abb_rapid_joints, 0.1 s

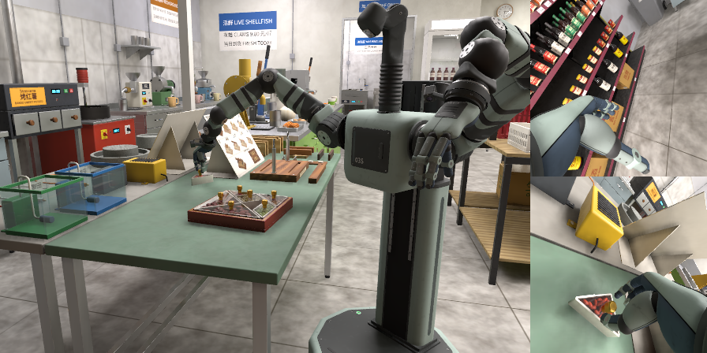R joints 152 44 -23 86 44 -7 18, 372 -667 57, 1 0 -100, -1 -100 0, 19, tips 13 18 104, 13 62 105, 5 36 62, -9 34 55. L joints 170 49 17 85 56 -28 -59, 502 449 264, 1 0 -100, -100 -8 -1, 81, tips 13 10 103, 18 -89 104, 3 -89 105, -11 -90 102. Torso joints 568. Base. Camera 1069 806 411, -55 -80 -23, -82 57 0
T_ROB_R: MoveAbsJ [151.8,44.1,-23.4,86.5,44.3,-7.2,18.2], vmax, fine, tool0;
T_ROB_R: g_MoveTo 18.7;
T_ROB_R: Set_thumb [12.7,17.9,104.3];
T_ROB_R: Set_index [12.8,62.4,104.7];
T_ROB_R: Set_middle [5.5,36.2,62.0];
T_ROB_R: Set_ring [-8.6,33.7,55.1];
T_ROB_L: MoveAbsJ [170.5,48.5,17.2,84.8,55.7,-27.6,-58.5], vmax, fine, tool0;
T_ROB_L: g_MoveTo 80.6;
T_ROB_L: Set_thumb [12.6,10.3,103.3];
T_ROB_L: Set_index [17.7,-89.0,104.3];
T_ROB_L: Set_middle [3.3,-89.5,105.3];
T_ROB_L: Set_ring [-10.6,-90.1,102.1];
Set_torso [568.1];
Set_base [0.0,0.0,0.0];

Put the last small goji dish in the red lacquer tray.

T_ROB_R: MoveAbsJ [151.8,44.5,-23.4,86.7,44.0,-6.7,18.4], vmax, fine, tool0;
T_ROB_R: g_MoveTo 14.1;
T_ROB_R: Set_thumb [13.2,22.5,103.8];
T_ROB_R: Set_index [13.3,58.2,104.7];
T_ROB_R: Set_middle [5.5,36.2,61.9];
T_ROB_R: Set_ring [-8.5,33.7,55.2];
Set_base [0.0,-0.1,0.0];
